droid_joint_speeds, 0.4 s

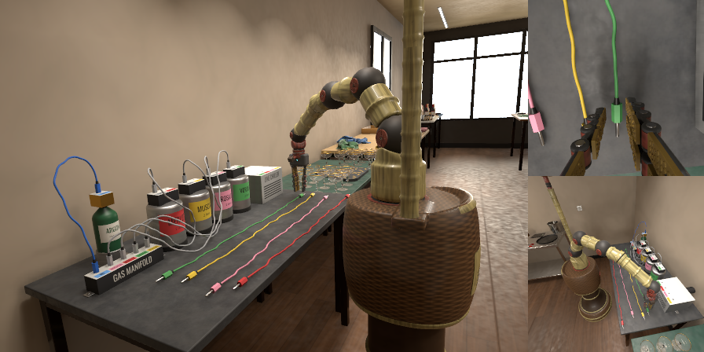R joints 42 43 42 36 0 58 52, 599 -508 816, 1 0 -100, 100 -7 1, 28. Torso joints 208. Base. Camera -141 1105 1265, 50 -84 -21, -87 -50 -6

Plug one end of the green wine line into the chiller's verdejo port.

[-0.01, 0.14, -0.01, -0.04, 0.00, -0.08, 0.05, 0.79, 0.000, 0.000, 0.000, 0.000]
